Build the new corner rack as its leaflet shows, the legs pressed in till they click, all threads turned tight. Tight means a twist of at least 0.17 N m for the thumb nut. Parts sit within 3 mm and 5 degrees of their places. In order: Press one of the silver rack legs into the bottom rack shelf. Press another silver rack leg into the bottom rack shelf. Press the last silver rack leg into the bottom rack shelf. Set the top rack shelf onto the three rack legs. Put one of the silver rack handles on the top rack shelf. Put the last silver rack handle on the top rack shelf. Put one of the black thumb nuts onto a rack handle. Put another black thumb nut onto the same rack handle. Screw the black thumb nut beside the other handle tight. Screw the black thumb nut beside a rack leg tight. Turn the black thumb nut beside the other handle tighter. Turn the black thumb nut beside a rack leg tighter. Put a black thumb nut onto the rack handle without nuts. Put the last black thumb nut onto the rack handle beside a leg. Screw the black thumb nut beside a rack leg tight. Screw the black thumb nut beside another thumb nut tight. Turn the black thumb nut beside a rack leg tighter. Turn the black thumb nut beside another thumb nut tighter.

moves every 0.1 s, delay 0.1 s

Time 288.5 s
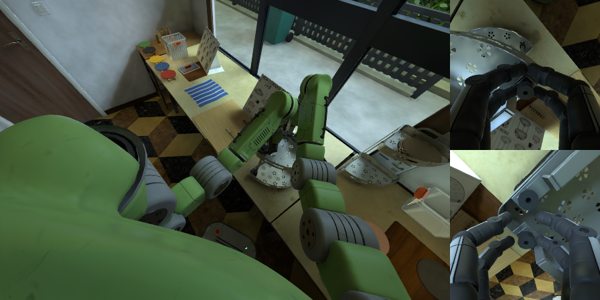C558 R578644364500600499503499400029t518477647i518522646m482523647r482477646e564603292 L544646341500600499407501537003t518512644i518492643m482483646r482519646e490605290

R496493506500446500500 L493499503500554500500t500500499i500499500m500509497r500490497
R494501505501446500500 L494499504500555500500t500492497i500511495m500516493r500483493e499497503
R494509504501447500500 L495499505501555500500t500490496i500514493m500517492r500481492e501502504
R494510502501447500500t500506500i500495500m500495500r500504500e499500501 L497499506501555500500t500494498i500510496m500517493r500482493e501499504
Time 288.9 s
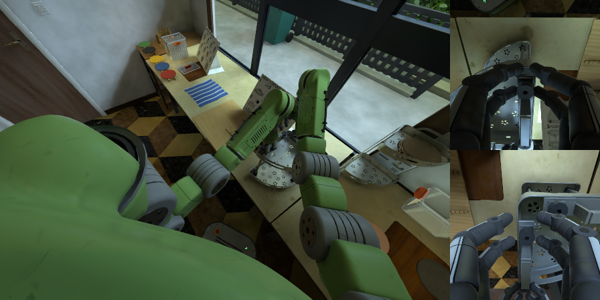C558 R577644367500600499575500433029t518477647i518522646m482523647r482478646e563600293 L542646343500600499463501593000t518509643i518495641m482484646r482519646e489603291

R493505501501446500500e497501501 L498499506500556500500i500504498e502497505
R494501500501458500500t500506500m500495500r500504500 L499499504500543500500t500499500i500502499m500514494r500485494e502498505
R496499499500479500500t500505500i500495500m500495500r500504500 L499499501500522500500t500505501i500494502m500506497r500492497
Rt500503500m500500499r500504500 Lt500511503i500485505m500497500r500501500
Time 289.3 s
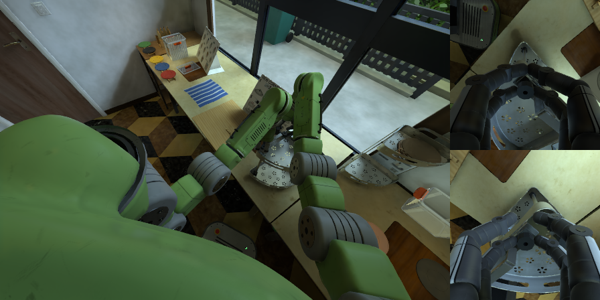C558 R574647368500600500599500486017t518484647i518517646m482519647r482481646e562600293 L542647345499600499523501597000t518510643i518495641m482484645r482519646e489603292

Rt500502499i500497499m500495498r500503499 L499499499501500500500t500513504i500482505m500494501r500504501
R501499497500513500500t500505497i500492496m500489496r500509496 L499499497501486500500t500509503m500493502
R505499496500534500500t500510495i500486493m500482493r500516493 L499499494500465500500m500495501r500503501
R507498495500548500500t500511495i500485493m500479492r500518492 L500499492500451500500m500498500r500501500
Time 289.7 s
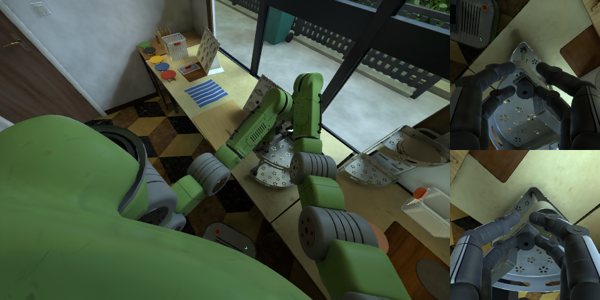C558 R575647368500600500593500464002t518490644i518509643m482519646r482483646e562601293 L541647344500600500499500600027t518522647i518478646m482477647r482522647e489604292

R506498494500553500500 L502499491500446500500
R505498492500554500500t500502499i500497499m500484494r500514495 L503499491500445500500e502506499
R504499491500553500500t500495502i500507503m500495498r500503499 L504499492500445500500e502499499
R502499491500553500500t500494503i500508504m500496499r500502500e503505500 L505499493500445500500t500495500i500504500m500504500r500495500e503498500
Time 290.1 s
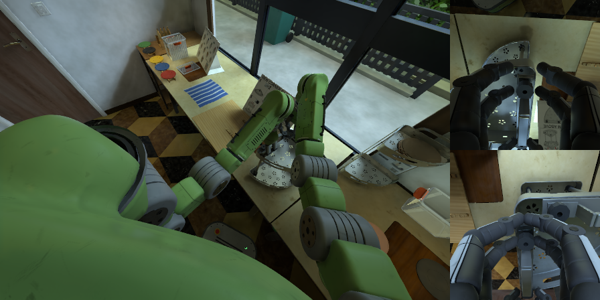C558 R578646366500600500539500408000t518492643i518506642m482518646r482483646e564603292 L543645341500600500426500568029t518522647i518478646m482477646r482523646e489606290

R500499490500553500500t500495502i500507503e501506496 L506499495500445500500e505497501
R499498492500541500500t500497501i500504501m500496499r500503499e500505497 L505499497500457500500t500495500i500504500m500504500e504498502
R499499495499521500500t500495501i500506501m500499500r500500499e500502500 L502500498500478500500t500495500i500504500m500504500r500499500e503500502
Rt500492501i500509501m500503500r500497500 Li500504500m500504500r500501500
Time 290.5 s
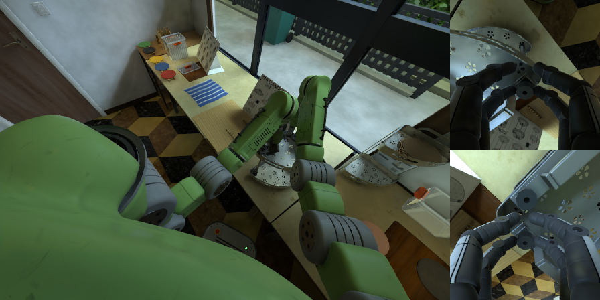C558 R578645363500600500482500402011t518486646i518514645m482518646r482481646e564606291 L545645340500600500401500514019t518516647i518482646m482481647r482519647e490605291

Rt500491501i500509501m500504500r500496500 L500499499500501500500t500499500i500501500m500501500r500498500
R500495501500487500500i500506501m500504500 L497499499500514500500t500497498i500505498m500506498r500492498
R499489503500466500500 L494499500500535500500t500493496i500511495m500513495r500485495
R498488505500452500500 L492499502500550500500t500488494i500517492m500519491r500479491
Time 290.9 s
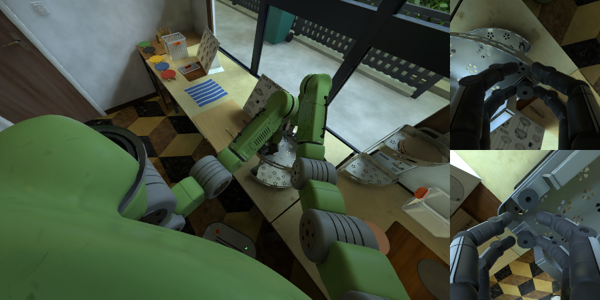C558 R578643364500600499505499400028t518478647i518522646m482522646r482478646e564603292 L544645341500600500407500537008t518512645i518487645m482482646r482518647e489604290

R497493506501447500500 L492499504500554500500i500514494m500519492e497495501
R496501505501446500500e499493503 L494499505500555500500t500495498i500508497r500480492e499498503
R495509505501447500500e498498502 L496499506500555500500t500502501i500497501m500509497r500490496e500499504
R493511503500447500500t500505500i500495500m500495500r500504500e497500503 L497500506500555500500t500506503i500491504m500503500r500496499e501499505
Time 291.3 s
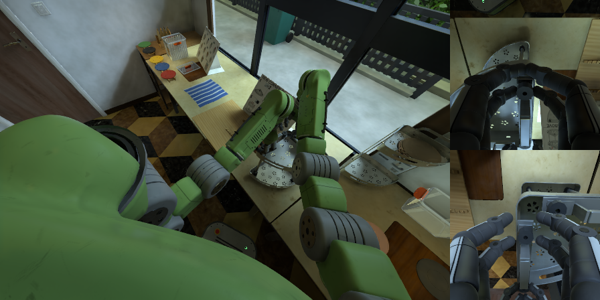C558 R577644367500600500575500434029t518477647i518522646m482523646r482477646e563600293 L542646343500600500464500593000t518507643i518494642m482483646r482518646e488603291

R492505502500447500500 L499499507500555499500m500503499e502498506
R494500500501459500500t500505500r500504500 L499499505501543500500t500505502m500503499r500496499
R497498499501479500500t500505500i500495500m500501500r500504500 L500499502501522500500t500506501i500494501m500500499r500499499
Rm500501500r500504500 L500499499t500509501i500492501m500497500r500503500
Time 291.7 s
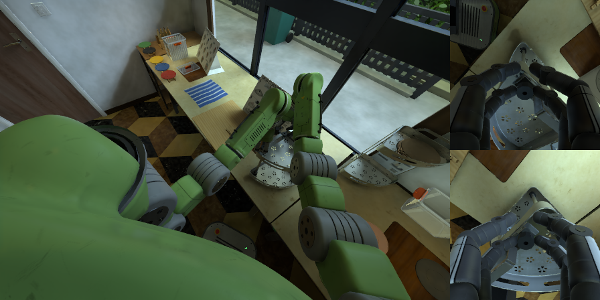C558 R574647368500600500599500486018t518483647i518517646m482520647r482481646e562600293 L541647346500600500523500597012t518514646i518486645m482482646r482519647e489602292

Rt500501499i500499499m500497499r500502499 Lt500509501i500492501m500496500r500504500
R502499498500513500500t500504498i500494497m500489497r500507497 L499499497500486500500m500496501
R505499496500534500500t500508496i500487494m500482494r500514494 L500499493500464500500
R507499495500549500500t500512495i500483493m500478492r500519492 L501500491500450500500m500499500
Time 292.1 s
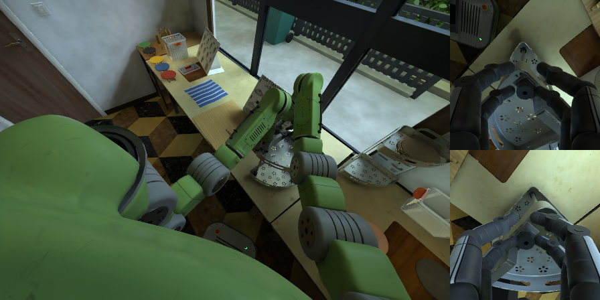C558 R575647368500600500593500464006t518488645i518510644m482519647r482483646e562600293 L541647345500600500499500600028t518522647i518478646m482478647r482522647e489604291

R507499493500553500500i500487495m500480492 L501500490500446500500
R505499492500553500500t500505498i500493497 L503499491500446500500e503506500
R503499491500553500500t500498501i500502501m500490496r500510497 L505499492500445500500e504500500
R502499491500554500500t500494502i500508503m500496498r500503499e502506499 L506499493500445500500t500495500i500504500m500505500r500495500e504499501
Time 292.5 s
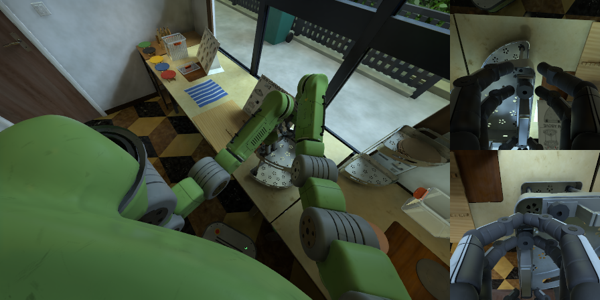C558 R578646366500600500539500408000t518492643i518505642m482518646r482483646e564603292 L543645341500600500426500568029t518523647i518478646m482478646r482523647e489606290

R501498491500553500500m500496499e501506496 L506499495500445500500e505497502
R500499492500541499500t500495502i500507503m500496499r500503499e500506497 L505500497500457500500t500495500i500504500r500495500e504498502
R499499495499521500500t500494502i500507502m500499500r500500499 L502500498500479500500t500499500i500501500m500501500r500499500e503501503
Rt500492501i500510502m500503500r500497500 L500499498500494499500t500496498i500505498m500506497r500493497
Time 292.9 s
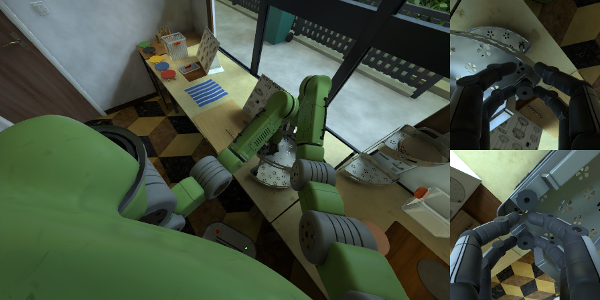C558 R578645363500600500482500402012t518485646i518513645m482518646r482481646e564605291 L545645340499600500401499514020t518517647i518482646m482481647r482519647e490605290

R499499498500501500500t500492500i500509501m500504500r500496500 Lt500492497i500512496m500513495r500486495
Rt500495500i500507501m500504500r500496501 L499499499500500500500t500488495i500518493m500519492r500480492
Li500514494
R500499498m500501500r500499500
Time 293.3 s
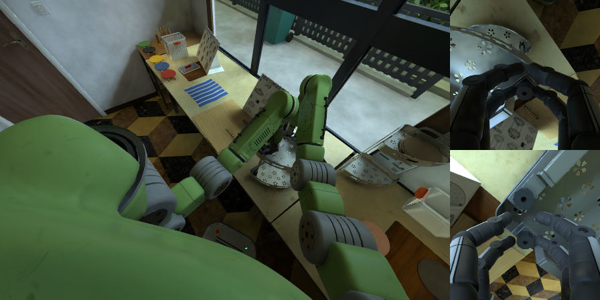C558 R578645363500600500481500402028t518478646i518522647m482523647r482477647e564605290 L545645340500600500401500513000t518508643i518495641m482482646r482517646e490605290

R500496500500488500500 L498499500500513500500t500504501i500494502m500509497r500492497
R500489503500466500500 L495499501500535500500t500508503i500489504m500503499r500498499
R499487506500451500500 L492499502500550500500
R497493506500447500500 L492499504500554500500t500500501i500500501m500510496r500490496
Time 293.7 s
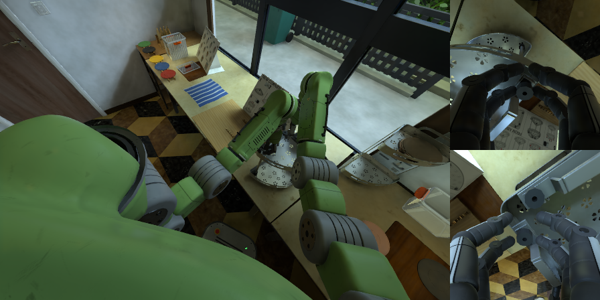C558 R578642365500600500524500403029t518478646i518522647m482523647r482477646e564601292 L543645341500600500416500555011t518514645i518487644m482482646r482519646e489603290

R495502505500446499500 L493499505500555500500t500492497i500511496m500518494r500482493e499496503
R494509505501446500500 L495499506500555500500t500490496i500513495m500519493r500481493e501500505
R493510504501447500500t500504500i500495500m500495500r500504500e497501502 L497499507501555500500e502499506
R493506502501447500500e497500501 L499499508501556500500t500497499r500482493e503497506
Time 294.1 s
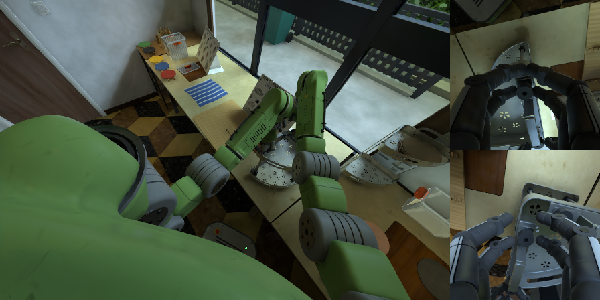C558 R576645368500600500587500450027t518478646i518522647m482522647r482478646e563599293 L541645344500600500483500599000t518508643i518495642m482483646r482518646e488602291

R494500500500458500500t500504500i500495500m500495500r500504500e498498501 L499499505500544500500t500499500i500502499m500516494r500484494e503497506
R497498499500479500500t500504500i500495500m500501500r500504500 L500498502500522500500t500505501i500494502m500508497r500492497e502499504
Rt500504501i500496500m500501500r500504501 L500499499t500512503i500486504m500498500r500501500
Rt500501500i500499499m500498499r500500501 Lt500514504i500483505m500495501r500505501
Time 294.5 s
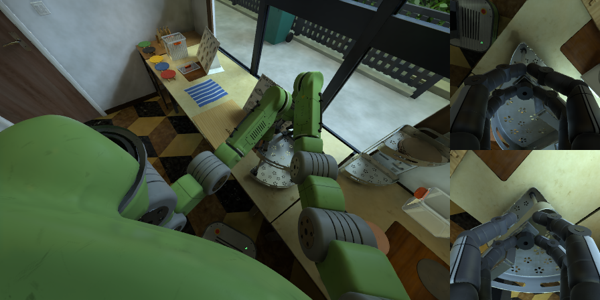C558 R574646368500600500599500487016t518484647i518516647m482521647r482482647e562599293 L541645346500600500524500597006t518512644i518491643m482482646r482519646e489601292

R501499497500513500500t500502499i500495498m500492498r500505498 L499499496500487500500t500510503m500495501
R505499496500534500500t500506497i500489495m500485495r500512495 L499499493500465500500m500496501r500504501
R507499495501548500500t500511495i500482493m500478492r500519492 L501500491500450500500t500501500m500498500r500502500
R507499494501553500500i500485493m500479491r500519492 L502500490500445500500
